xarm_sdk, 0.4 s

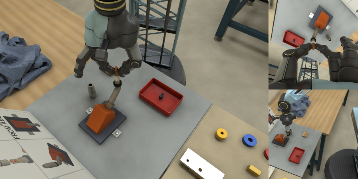R 685 53 184, -1 0 -100, 12 -99 0, 4, tips 0 -15 175, 30 95 176, 0 13 177, -30 99 175. Camera 1002 202 564, -57 -18 -80, -31 95 1
arm.set_servo_cartesian([685.3, 53.2, 184.0, 179.8, 0.4, 6.8])
arm.set_gripper_position(25)
arm.move_thumb(0.0, -14.9, 174.8)
arm.move_index(30.3, 95.1, 176.3)
arm.move_middle(0.0, 12.8, 177.4)
arm.move_ring(-30.3, 99.1, 174.9)

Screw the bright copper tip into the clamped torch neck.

arm.set_servo_cartesian([685.4, 53.5, 185.9, 179.8, 0.2, -40.7])
arm.set_gripper_position(0)
arm.move_thumb(0.0, 18.1, 155.3)
arm.move_index(30.3, 94.8, 176.4)
arm.move_middle(0.0, -37.2, 140.9)
arm.move_ring(-30.3, 98.8, 175.0)
